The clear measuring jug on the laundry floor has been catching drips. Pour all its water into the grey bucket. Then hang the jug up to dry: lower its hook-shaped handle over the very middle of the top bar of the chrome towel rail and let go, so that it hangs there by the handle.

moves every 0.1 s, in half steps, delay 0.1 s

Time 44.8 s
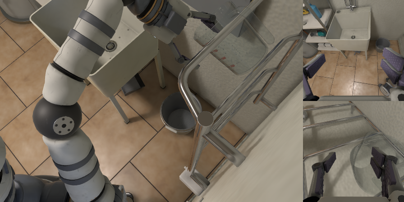C567 R514633336570570487557456569084e442622292 L342657334536565567579518441120e272660272

R425484524500500500521
R417490514
R417496506500500500520
R432498498
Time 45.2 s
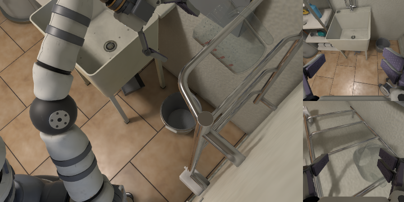C567 R500630340570570487557455569111e438623293 L342657334536565567579518441120e272660272

R454500498
R479502498
R494502499
hold
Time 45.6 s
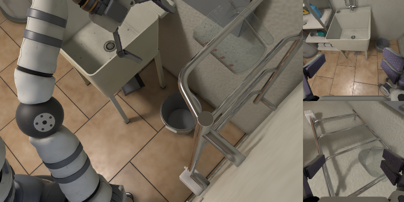C567 R489630340571570487557455569120e432624292 L342657333536565567579518441120e272660272

hold
hold
hold
hold
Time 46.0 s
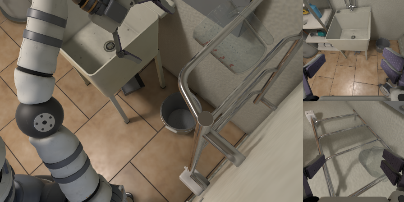C567 R489630340570570487557455569120e432624292 L342657333536565567579518441120e272660272

hold
hold
hold
hold
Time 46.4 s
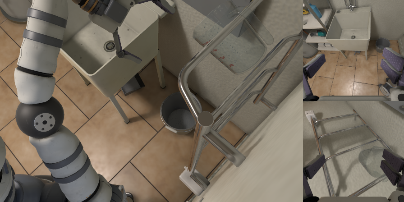C567 R489630340570570487557455569120e432624292 L342657333536565567579518441120e272660272

hold
hold
hold
hold
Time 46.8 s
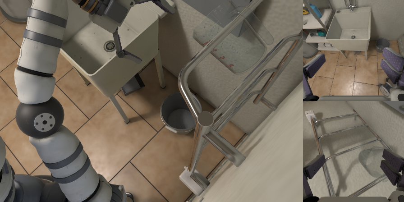C567 R489630340570570487557455569120e432624292 L342657333536565567579518441120e272660272

hold
hold
hold
hold
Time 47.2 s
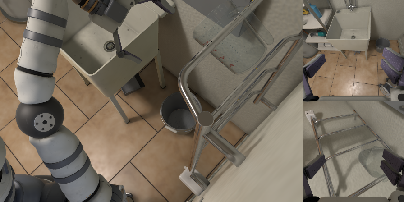C567 R489630340570570487557455569120e432624292 L342657333536565567579518441120e272660272

hold
hold
hold
hold
